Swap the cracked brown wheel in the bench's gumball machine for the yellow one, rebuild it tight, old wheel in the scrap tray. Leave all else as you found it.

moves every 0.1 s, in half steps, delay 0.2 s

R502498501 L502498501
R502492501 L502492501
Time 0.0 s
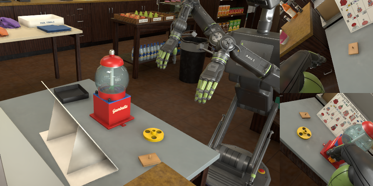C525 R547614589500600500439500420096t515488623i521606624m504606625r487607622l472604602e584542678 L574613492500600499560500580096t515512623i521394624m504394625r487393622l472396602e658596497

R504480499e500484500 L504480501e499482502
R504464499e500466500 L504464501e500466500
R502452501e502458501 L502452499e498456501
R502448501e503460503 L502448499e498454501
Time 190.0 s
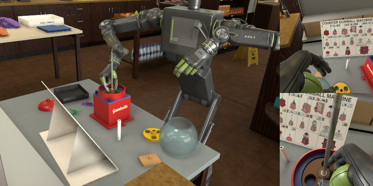C525 R470638551527587458416500445011t515528624i515562626m507544564r490541557l479541552e455584658 L549596511460586530560500580031t515476624i523431625m506430625r490460566l479461559e660557503

R502496499e518536507
Rr500502499e520538507
R503498500498500501500e523542508
Re528546507
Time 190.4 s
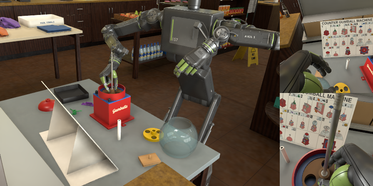C525 R470638551528587458416500445011t515528624i515562626m507545563r490541556l478542551e458591660 L549596511460586530560500580031t515476624i523431625m506430625r490460566l479461559e660557503

R502496499e530548503
R503496498e533550500
R503496498498498501500e537552500
Re542554496
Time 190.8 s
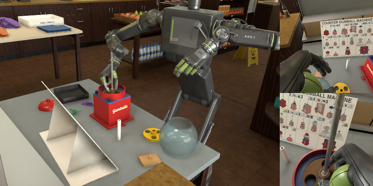C525 R470638551527587458416500446011t515528624i515562626m507545563r490543556l478542551e464601661 L549596511460586530560500580031t515476624i523431625m506430625r490460566l479461559e660557503

R502496499e534542495
R502494499
R502490499
R502484499
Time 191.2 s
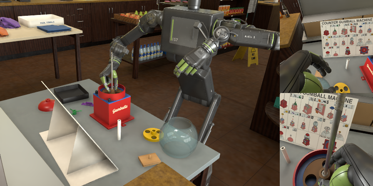C525 R470638551528587458416500445011t515528624i515562626m507545562r490543556l478542551e472611661 L549596511460586530560500580031t515476624i523431625m506430625r490460566l479461559e660557503

R502466499
R502444499
R500426500
R500416500
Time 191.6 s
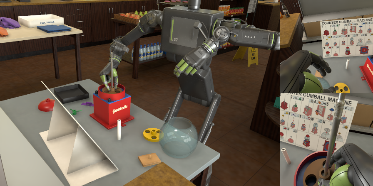C525 R471636551528586458416500445011t515528624i515562626m507545562r490543556l478542551e471611660 L549596511460586530560500580031t515476624i523431625m506430625r490460566l479461559e660557503

R500412500t502514496i502486495
R500412500501502502500t503516496i503485495
R498412501t503518495i503483494
R501414502t502520494i503481493
